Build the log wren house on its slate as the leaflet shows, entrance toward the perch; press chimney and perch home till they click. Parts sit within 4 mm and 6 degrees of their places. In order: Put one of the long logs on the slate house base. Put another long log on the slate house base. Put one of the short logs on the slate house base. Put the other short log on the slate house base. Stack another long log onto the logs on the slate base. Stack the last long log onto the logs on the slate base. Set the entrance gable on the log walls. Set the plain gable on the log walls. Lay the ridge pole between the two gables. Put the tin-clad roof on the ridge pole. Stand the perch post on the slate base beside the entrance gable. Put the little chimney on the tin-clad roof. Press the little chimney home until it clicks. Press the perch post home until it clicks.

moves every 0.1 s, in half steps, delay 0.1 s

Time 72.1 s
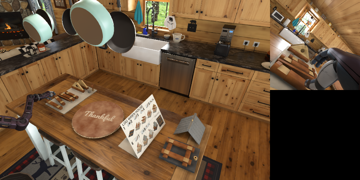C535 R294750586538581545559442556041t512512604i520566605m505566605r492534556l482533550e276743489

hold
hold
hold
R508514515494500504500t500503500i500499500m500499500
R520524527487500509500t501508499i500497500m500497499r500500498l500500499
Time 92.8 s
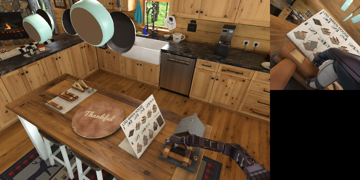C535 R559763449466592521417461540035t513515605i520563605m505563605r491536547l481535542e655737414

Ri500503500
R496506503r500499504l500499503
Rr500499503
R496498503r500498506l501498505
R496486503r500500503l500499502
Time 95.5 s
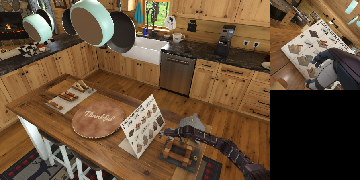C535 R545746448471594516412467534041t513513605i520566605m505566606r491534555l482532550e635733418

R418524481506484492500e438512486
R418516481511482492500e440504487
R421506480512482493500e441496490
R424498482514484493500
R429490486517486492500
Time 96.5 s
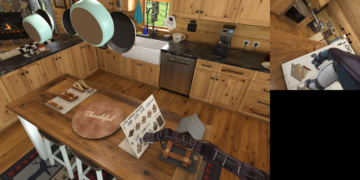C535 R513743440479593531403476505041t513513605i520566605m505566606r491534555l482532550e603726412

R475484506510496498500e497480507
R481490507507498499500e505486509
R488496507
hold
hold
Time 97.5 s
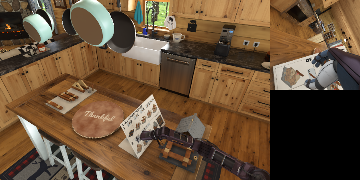C535 R510739441479591537403478501041t513513605i520566605m505566606r491534555l482532550e601723413

R497504507 B482483507
B478479508
B474475510
B470471512
B467467514
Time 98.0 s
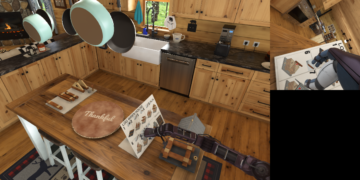C535 R517739448478591536403477497041t513513605i520566605m505566606r491534555l482532550e610723423

B463463515
B460461516
B456457517
B455455518
B453453519
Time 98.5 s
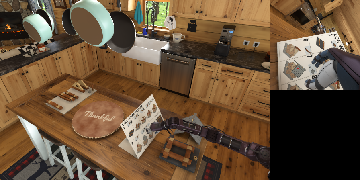C535 R530739462476591535403477491041t513513605i520566605m505566606r491534555l482532550e624723443

B451452520
B449450520
B448449521
B447448521
B447448521
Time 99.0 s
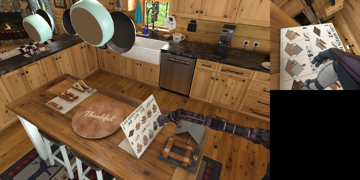C535 R545739481473591533404477484041t513513605i520566605m505566606r491534555l482532550e639723469

B448448521
B449449521
B449450520
B450451520
B452452520
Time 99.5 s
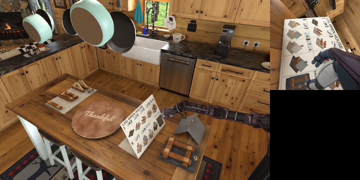C535 R557739498471591531405478477041t513513605i520566605m505566606r491534555l482532550e651723490

B454454519
B457457517
B459460516
B462463515
B465466514
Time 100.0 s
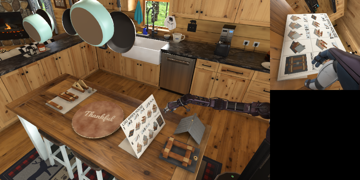C535 R567739517469591528407477470041t513513605i520566605m505566606r491534555l482532550e663723519

B469470512
B474474510
B477478509
B482482508
B486487506
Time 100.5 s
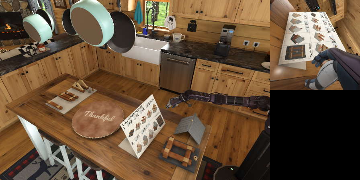C535 R573739528468591527408477467041t513513605i520566605m505566606r491534555l482532550e668723533

B491491504
B495495502
hold
B500496501
B499491502
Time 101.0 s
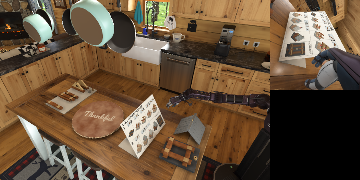C535 R573739530468591527409477466041t513513605i520566605m505566606r491534555l482532550e669723535

B499485504
B498480505
B498476506
B497472507
B497467509
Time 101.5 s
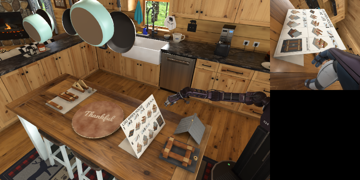C535 R569739537467591526409477464041t513513605i520566605m505566606r491534555l482532550e664723545

B497463510
B497460510
B496456511
B496452512
B495449513
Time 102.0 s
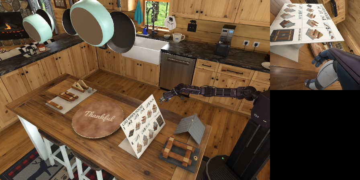C535 R559739550466591525411478461041t513513605i520566605m505566606r491534555l482532550e654723563

B497445516
R498508528498500499500 B496443515
B495442514
B495440515
B495439516
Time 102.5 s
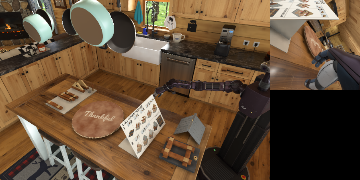C535 R544739569465591522413477456041t513513605i520566605m505566606r491534555l482532550e639723587

B495437513
B495436515
B496437517
B496438517
R489502481 B495438517
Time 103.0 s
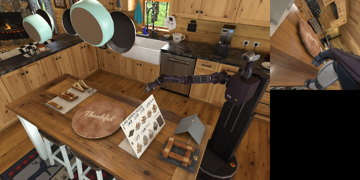C535 R526739589464591521416477451041t513513605i520566605m505566606r491534555l482532550e618723608

B495438517
B496436516
B495441515
R514494498 B494445514
B494446514
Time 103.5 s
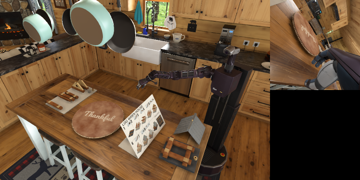C535 R508739605462591519419477446041t513513605i520566605m505566606r491534555l482532550e600723632

R497506496 B495449513
B496452512
B496454512
B497458511
B497462510
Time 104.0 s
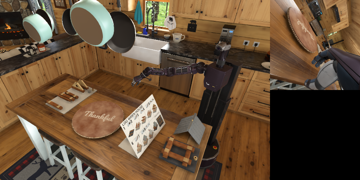C535 R494740617462591517422478442041t513513605i520566605m505566606r491534555l482532550e583723646

R496500498 B497466509
R495502497 B497470508
B498474507
R490506498 B498478505
B498483504
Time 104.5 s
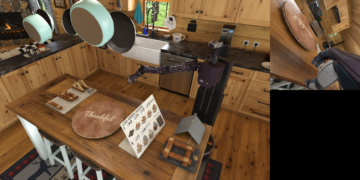C535 R484739624461591516423478440041t513513605i520566605m505566606r491534555l482532550e573723656

B499489503
R494502499 B500493502
hold
B500497501
B502493502
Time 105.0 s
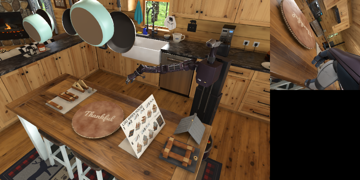C535 R482739626461591516424478439041t513513605i520566605m505566606r491534555l482532550e570723658

B504488504
B505483505
B506479506
B507475507
B509471509
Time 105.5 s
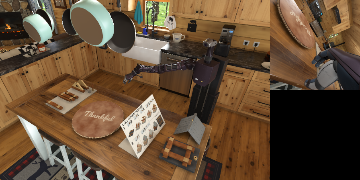C535 R474739628461591515425478438041t513513605i520566605m505566606r491534555l482532550e561723661

B510467510
B512463511
B513459512
R489504499 B513456513
B514453515
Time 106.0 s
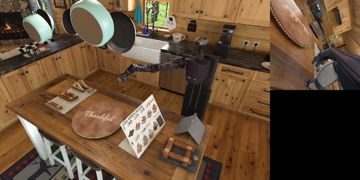C535 R455739630460591513428478435041t513513605i520566605m505566606r491534555l482532550e541723667

B515451515
B517447516
B517445516
B518444517
B519441518
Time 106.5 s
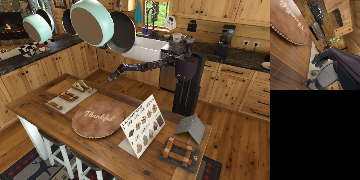C535 R429739632459591511432478430041t513513605i520566605m505566606r491534555l482532550e513723674

B519440518
B518440518
B519439518
B519439518
B520438519
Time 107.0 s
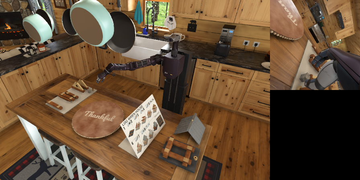C535 R399739632459591508437478426041t513513605i520566605m505566606r491534555l482532550e480723680

B519439519
B519439518
B518442517
B518443517
R495504496 B517444517
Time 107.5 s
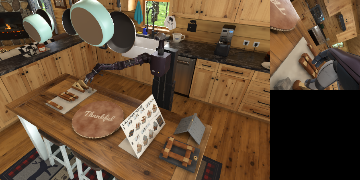C535 R369739630458591505442478422041t513513605i520566605m505566606r491534555l482532550e447723683

B517445517
B516449516
B515451514
B515453514
R486508496 B514457513
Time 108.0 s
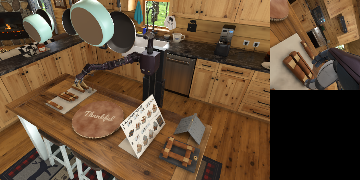C535 R344740626458591503447478418041t513513605i520566605m505566606r491534555l482532550e419723684

B512460512
B511464511
B510469509
B508472508
R495504496 B507476508
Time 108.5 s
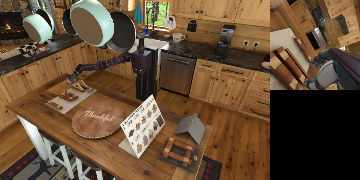C535 R328739624458591501450478416041t513513605i520566605m505566606r491534555l482532550e400723685

B507481507
R494502504 B507484506
B506488505
R490506502 B504494503
hold
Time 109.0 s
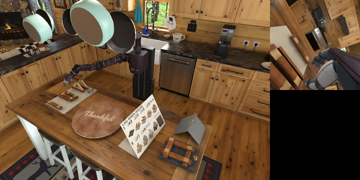C535 R321739622458591501451478416041t513513605i520566605m505566606r491534555l482532550e392723686

hold
R495502502
hold
hold
hold
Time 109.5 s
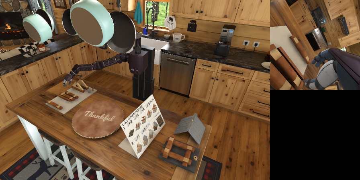C535 R322739622458591501451478416041t513513605i520566605m505566606r491534555l482532550e392723686

hold
R500526496i500499500m500499500
R505552494t500501500
R511576490
R515584487
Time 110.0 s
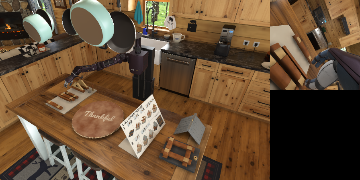C535 R324747622458591501451478416039t513513605i520565605m505566606r491534555l482532550e393727688

R515580487
R511564492
R503540495
hold
hold
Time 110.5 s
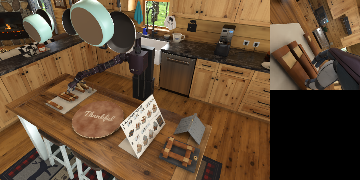C535 R328759620458591500451478416039t513513605i520565605m505565606r491534555l482532550e396732689

R492506498
hold
R492512498
R492526498501500498500
R490538498
R490544498
R492544498
